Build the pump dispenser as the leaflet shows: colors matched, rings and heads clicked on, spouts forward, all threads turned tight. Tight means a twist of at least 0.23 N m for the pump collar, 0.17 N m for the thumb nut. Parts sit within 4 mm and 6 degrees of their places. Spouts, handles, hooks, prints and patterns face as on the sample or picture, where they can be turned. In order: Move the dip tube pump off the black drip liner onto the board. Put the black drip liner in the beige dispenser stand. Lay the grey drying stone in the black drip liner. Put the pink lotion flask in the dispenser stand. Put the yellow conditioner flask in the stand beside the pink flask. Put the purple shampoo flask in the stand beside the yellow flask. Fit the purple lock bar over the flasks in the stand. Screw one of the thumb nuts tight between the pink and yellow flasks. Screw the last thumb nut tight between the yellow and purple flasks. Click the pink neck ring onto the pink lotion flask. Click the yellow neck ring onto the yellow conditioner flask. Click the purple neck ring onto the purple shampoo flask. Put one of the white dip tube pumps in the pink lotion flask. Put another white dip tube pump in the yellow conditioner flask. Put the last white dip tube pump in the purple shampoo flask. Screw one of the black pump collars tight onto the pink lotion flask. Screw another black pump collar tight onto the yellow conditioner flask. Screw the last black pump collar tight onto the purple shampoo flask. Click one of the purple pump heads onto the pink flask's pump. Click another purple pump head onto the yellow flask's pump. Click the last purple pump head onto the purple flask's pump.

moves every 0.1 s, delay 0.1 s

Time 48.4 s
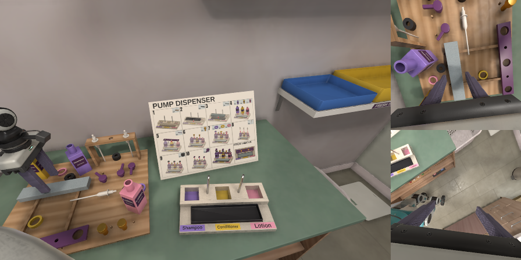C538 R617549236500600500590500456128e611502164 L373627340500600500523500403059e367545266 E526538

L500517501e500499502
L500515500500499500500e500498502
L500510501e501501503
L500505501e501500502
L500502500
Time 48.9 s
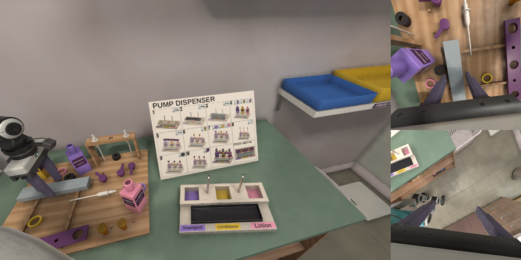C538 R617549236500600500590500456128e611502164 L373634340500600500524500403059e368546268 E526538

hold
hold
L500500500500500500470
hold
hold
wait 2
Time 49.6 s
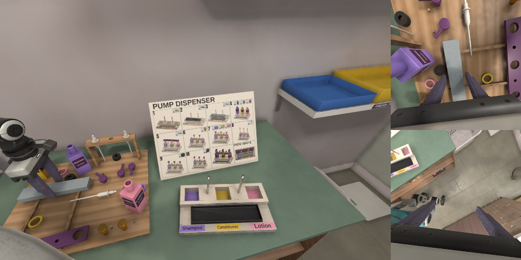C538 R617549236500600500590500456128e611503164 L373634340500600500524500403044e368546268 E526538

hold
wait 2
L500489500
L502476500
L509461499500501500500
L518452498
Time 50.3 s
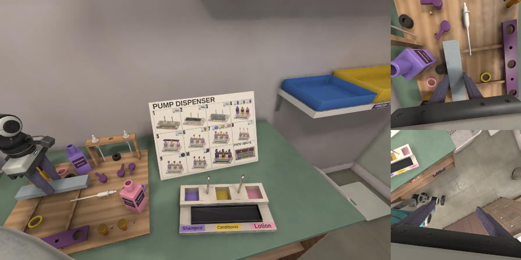C538 R617549236500600500590500456128e611503164 L374627340500600500524500403044e367545266 E526538

L532453497500502500500e500502500
L544459495
L553466494499502500500
L558473492
L561480491499502499500
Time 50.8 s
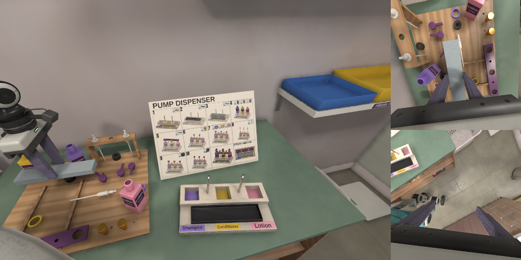C538 R617548236500600500590500456128e611502164 L396604338499600500520500402044e368544269 E526538

L562485491500502499500
L563488491500503499500
L564490490
L565492490499502499500
L565493490499503499500
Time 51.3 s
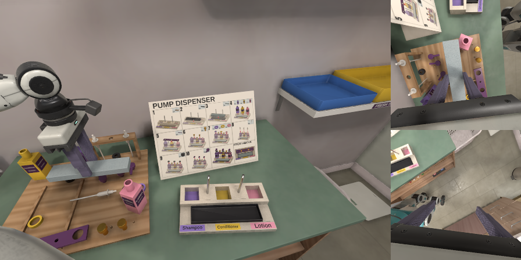C538 R617549236500600500590500456128e611502164 L429597332499600500517501401044e374538286 E526538

L565495490500503499500
L564497489500502499500e533482545
L564499489500502499500e540480545
L564500490500503499500e546480543
L564502490
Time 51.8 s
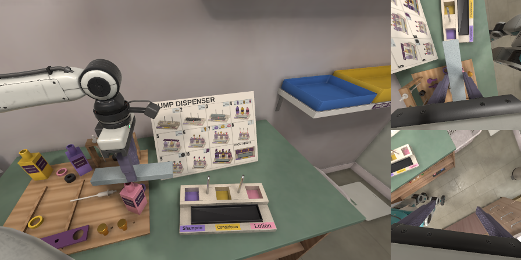C538 R617549236500600500590500456128e611502164 L463595326499600500512501401044e394529311 E526538

L565503490500502499500
L565507490500503499500
L564510491
L562515492500502498500e561500519
L560521493500502498500e560503513
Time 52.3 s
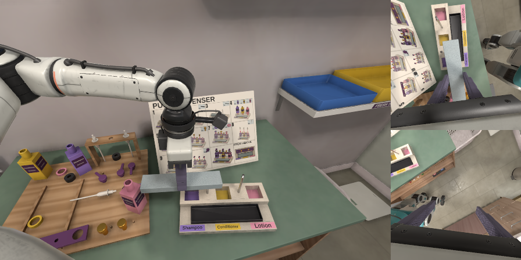C538 R617549236500600500590500456128e611502164 L501600320499600500507500400044e427525327 E526538

L556530494500502499500e556512509
L549539495500502499500e550520505
L537547498e540522501
L525550500501501499500
L513543501501501499500
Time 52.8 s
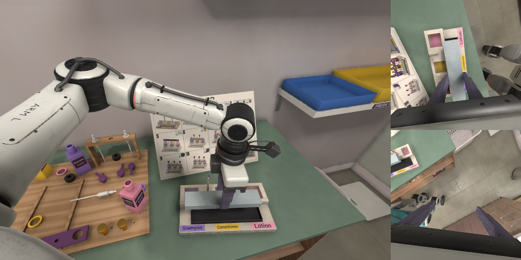C538 R617548236500600500590500456128e611502164 L523620317499600500504500400044e452534329 E526538

L505530501
L501516501500501499500
hold
L499501502
hold
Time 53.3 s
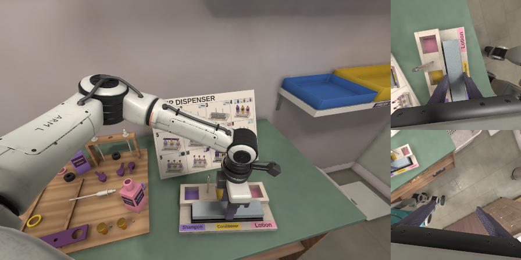C538 R617547236500600500590500456128e611502164 L525628317500600500503500400044e454539329 E526538

hold
L500502500
L500504501
L501505501500499500500
L501505501
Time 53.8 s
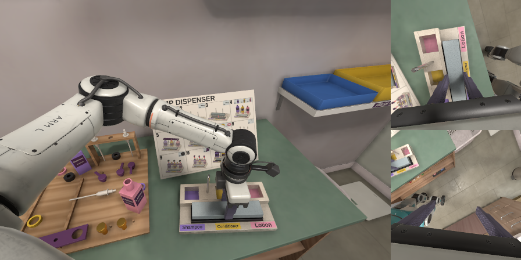C538 R617547236500600500590500456128e611502164 L525630318500600500503500400044e454540329 E526538

L500504500501500500500
L500504499503500500500
L500504499505500500500
L500503500506500500500
L500503500506500500500
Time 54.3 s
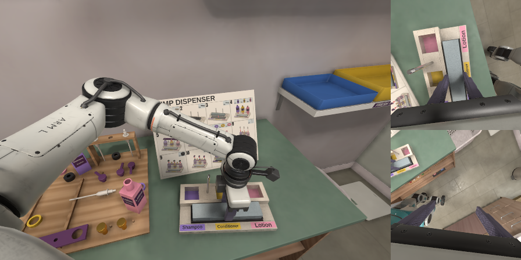C538 R617547236500600500590500456128e611502164 L525632318500600505504505400044e456540329 E526538

L500502500505500500500
L500501500504500500500
L500501500
hold
hold
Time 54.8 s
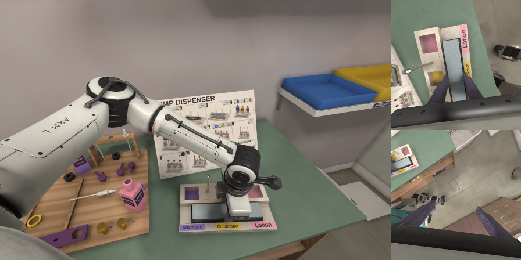C538 R617547236500600500590500456128e611502164 L525633318499599512503512401044e457540329 E526538

L500501500500500500517
hold
hold
hold
hold
hold
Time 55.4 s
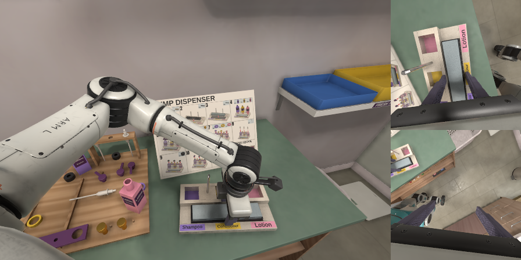C537 R617547236500600500590500456128e611502164 L525633317499599512503512401061e458540329 E526538

L499499501
L499491500
L499480498500501500500
L494469493499503500500e492480501
L486461489498504501500
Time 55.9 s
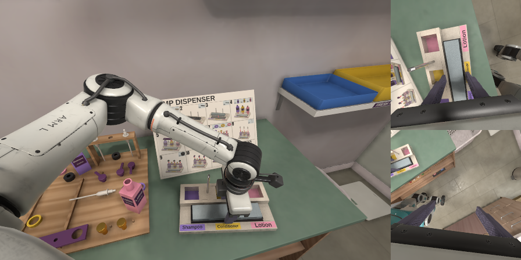C538 R617548236500600500590500456128e611502164 L524625316500599512502512401061e455535329 E526538

L472461488498506501500
L458467487498507501500
L448473492497508501500
L444478498497509501500
L443482506497510501500e435492486
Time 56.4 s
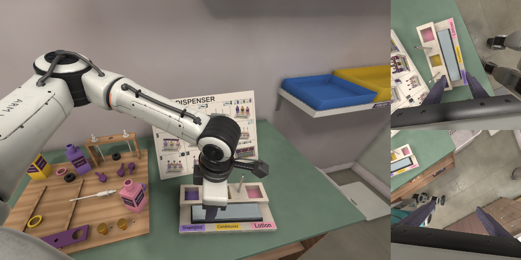C538 R617548236500600500590500456128e611502164 L501608312501600508488508401061e430527328 E526538

L443485515497510502500e434495480
L444487521496509502500
L445489523496508501500
L447492520498507501500
L450494514499507501500
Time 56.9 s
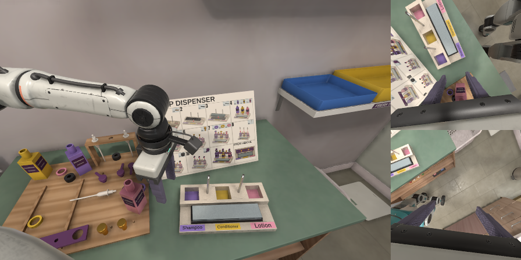C538 R617548236500600500590500456128e611502164 L474602321501600503473503404061e396529313 E526538

L453495508498506501500
L455498504498505501500
L464503504499503501500
L476507506500502501500
L489506506
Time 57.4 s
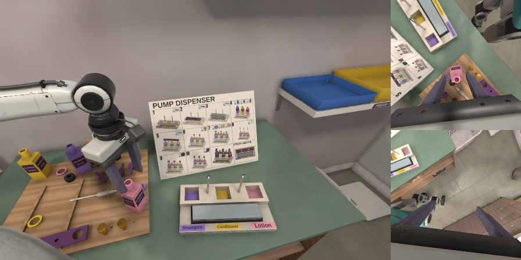C537 R617548236500600500590500456128e611502164 L451602325501600500464500407061e381535298 E526538

L497503503500501501500
hold
hold
L500507500500499500500
L500515500
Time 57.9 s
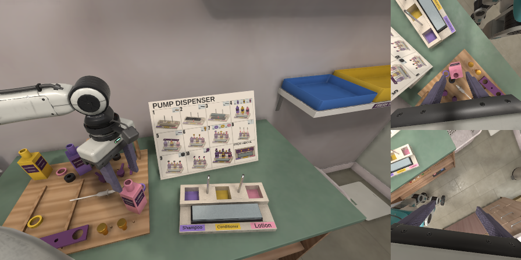C538 R617548236500600500590500456128e611502164 L450603326500600500463500407061e380535298 E526538

L500521500500498500500
L500523500
L500524500500499500500
L500524500500498500500
L500521500
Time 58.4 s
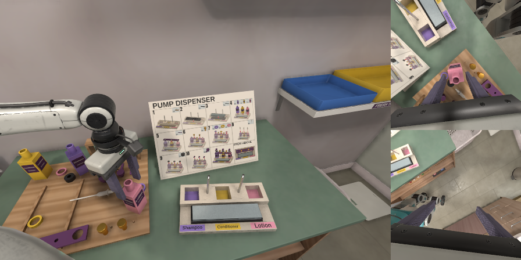C538 R617548236500600500590500456128e611502164 L450616326500600500466500406061e381537299 E526538

L500516500
L500508500
L500502500
hold
hold
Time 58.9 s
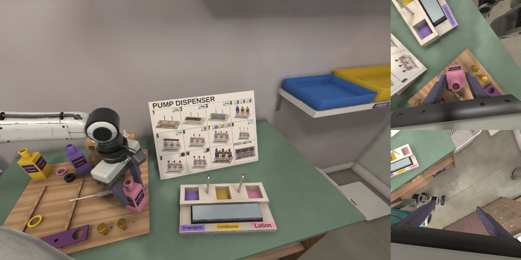C538 R617548236500600500590500456128e611502164 L450620326500600500467500406061e382537299 E526538

L500500500500500500483
hold
hold
hold
L500500500500500500494
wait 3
L501490500
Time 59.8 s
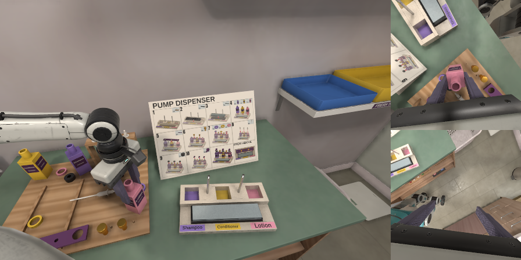C538 R617548236500600500590500456128e611502164 L450620326500600500467500406047e381537299 E526538

L505480500500499500500
Re500500499 L518476501500498500500e511489514
L534476501500497500500
L548480500500496501500
L558485497500496500500
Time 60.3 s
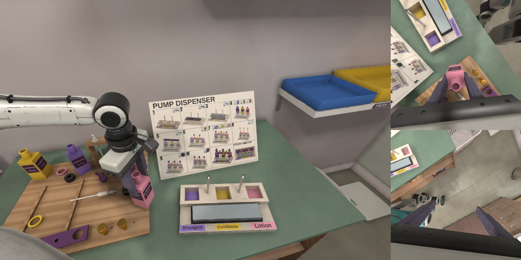C538 R617549236500600500590500456128e611502164 L467608326499600500472500404047e391532309 E526538

L562489495500496499500
L562492492500495499500e556485532
L562494490500494499500
L562494490500494499500
L562494490500495499500
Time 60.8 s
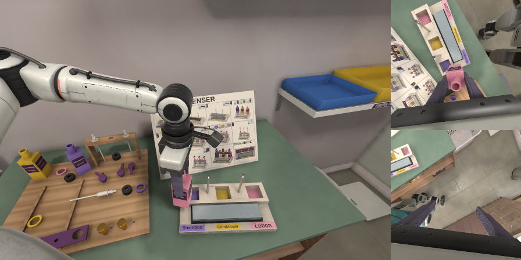C538 R617548236500600500590500456128e611502164 L500604321499600500482500402047e423525326 E526538

L561493489500495499500e561493509
L561492490500494499500e562492503
L562489492501494499500
L561485496501494499500
L558482502500494499500
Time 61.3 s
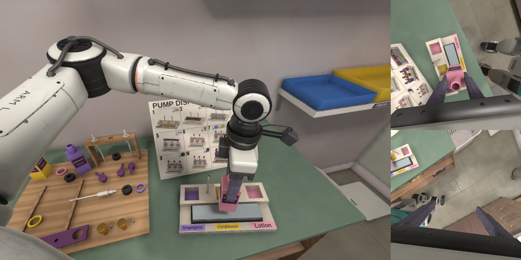C538 R617548236500600500590500456128e611502164 L533598317499600500493500400047e457522327 E526538

L551480514500495499500
L542483525501496499500
L529494531501496499500e527501490
L518509533500497499500e517508494
L509527529501497499500e512516498
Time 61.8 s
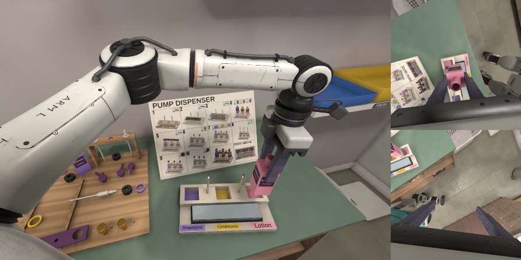C537 R617549236500600500590500456128e611502164 L551595329500600499500499400047e476524321 E526538

L503540521501497500500
L500538512501498500500
L499528506
L499515502
L500505501
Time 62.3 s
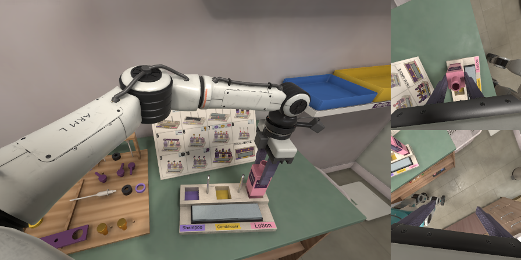C538 R617548236500600500590500456128e611502164 L552611335500600500503500400047e479533321 E526538

hold
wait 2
L500502500
L500504500
L500506500
L500505500
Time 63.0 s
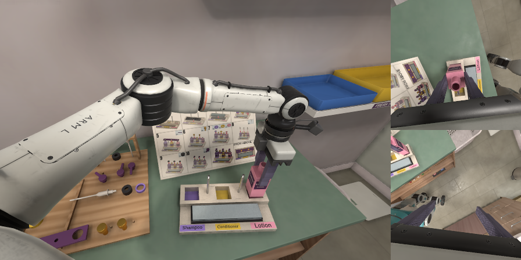C538 R617548236500600500590500456128e611502164 L552612335500600500503500400047e479534321 E526538

L500505500
L500504500
L500504500
L500505500
L500505500500499500500
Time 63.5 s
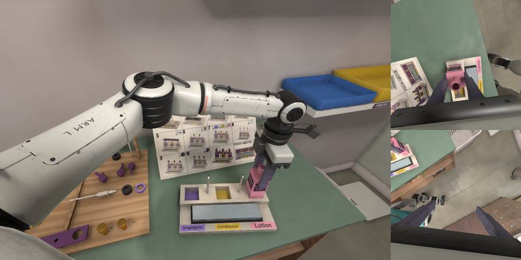C538 R617548236500600500590500456128e611502164 L552615335500600500503500400047e479535321 E526538

L500505500
L500505500
L500505500
L500504500
L500504500
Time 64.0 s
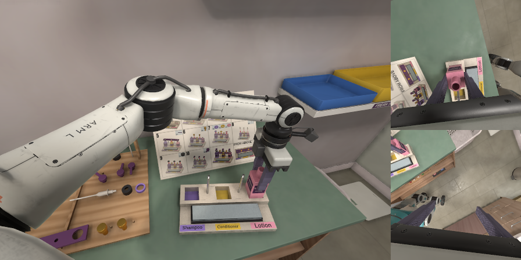C538 R617548236500600500590500456128e611502164 L552618335500600500504500400047e479537321 E526538

L500504500
L500505500
hold
hold
hold
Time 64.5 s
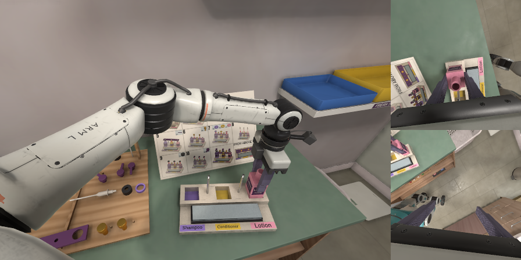C538 R617548236500600500590500456128e611502164 L552620335500600500504500400047e479538321 E526538

L500500500500500500514
hold
hold
hold
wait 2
L500497499
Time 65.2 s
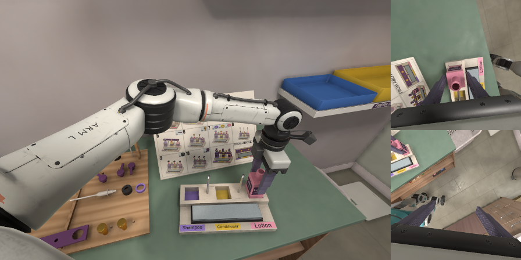C538 R617548236500600500590500456128e611502164 L552620335500600500504500400061e479538321 E526538

L500488499e500490500
L499479500
L495475501
L486477502
L470481504500500501500
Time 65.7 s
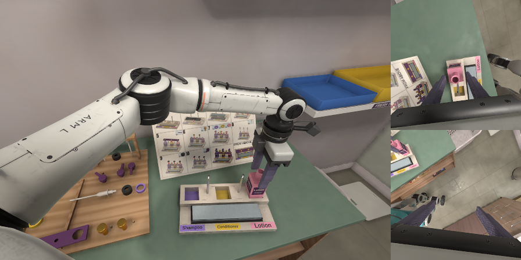C538 R617548236500600500590500456128e611502164 L549610335500600500504500400061e475532323 E526538

L456485505e459485514
L446489506499499502500e450487513
L440492506e447492511
L438495507499499503500e447494507
L438496507499499503500e447494502
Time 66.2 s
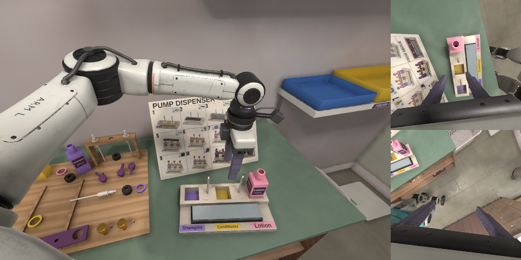C538 R617549236500600500590500456128e611502164 L517604339497600500505500400061e449526329 E526538

L439497507499499503500e447496498
L438497506499499503500e447498494
L438497506499499504500e450499491
L438497507499499504500e450500487
L439498507499498503500e452502484
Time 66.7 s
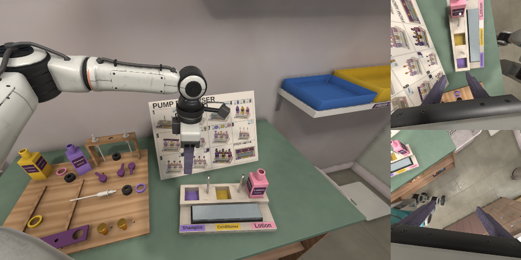C538 R617548236500600500590500456128e611502164 L484602342492600499507499400061e420525325 E526538

L439498507500498503500e454504481
L439498507500499504500e457505479
L438498507499499504500e458508476
L439498507499499503500e463508475
L439498507500498503500
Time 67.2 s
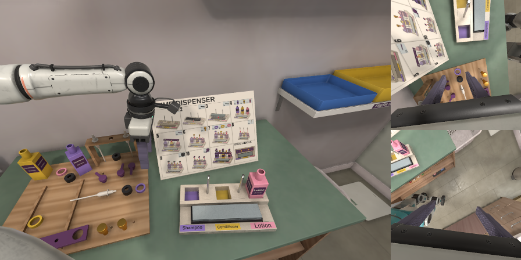C538 R617549236500600500590500456128e611502164 L454601346488599498509499400061e395528312 E526538

L439498507500498504500
L438499507500499504500
L439499507500499504500
L439499507500499503500
L439498508500499503500
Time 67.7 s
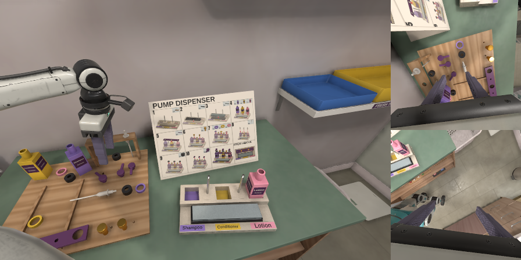C538 R617548236500600500590500456128e611502164 L421600350483599497512499401061e380535297 E526538

L439499507500498504500
L439499507
L439499508500499503500
L439500508500499503500
L440500508500499503500
